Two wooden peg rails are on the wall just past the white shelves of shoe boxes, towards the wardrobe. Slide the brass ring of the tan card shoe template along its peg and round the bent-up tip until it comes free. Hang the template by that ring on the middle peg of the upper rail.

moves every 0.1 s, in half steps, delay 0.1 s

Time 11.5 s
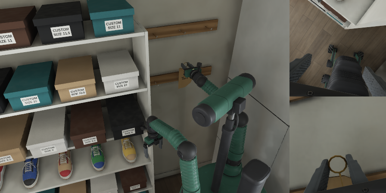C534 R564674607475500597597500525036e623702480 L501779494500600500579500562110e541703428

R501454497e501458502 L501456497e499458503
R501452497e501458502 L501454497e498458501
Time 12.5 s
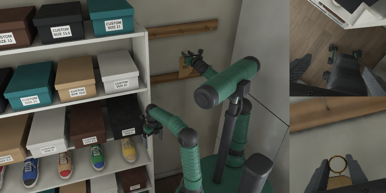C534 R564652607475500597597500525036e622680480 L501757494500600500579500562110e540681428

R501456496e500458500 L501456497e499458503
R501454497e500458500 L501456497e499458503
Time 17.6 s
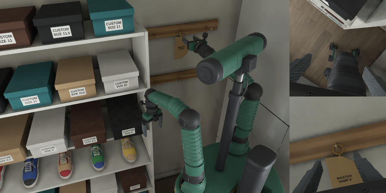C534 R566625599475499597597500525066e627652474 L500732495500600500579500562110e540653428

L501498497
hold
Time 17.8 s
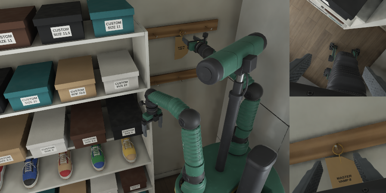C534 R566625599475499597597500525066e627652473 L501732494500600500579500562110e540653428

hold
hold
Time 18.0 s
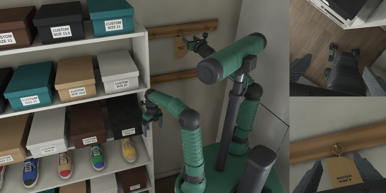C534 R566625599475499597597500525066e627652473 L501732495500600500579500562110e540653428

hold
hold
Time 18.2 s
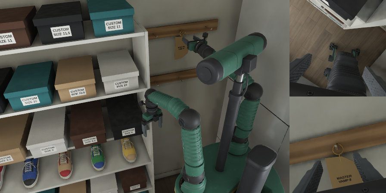C534 R566625599475499597597500525066e627652473 L501732495500600500579500562110e540653428

hold
hold
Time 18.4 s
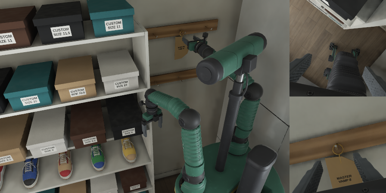C534 R566625599475499597597500525066e627652473 L501732494500600500579500562110e540653428

done
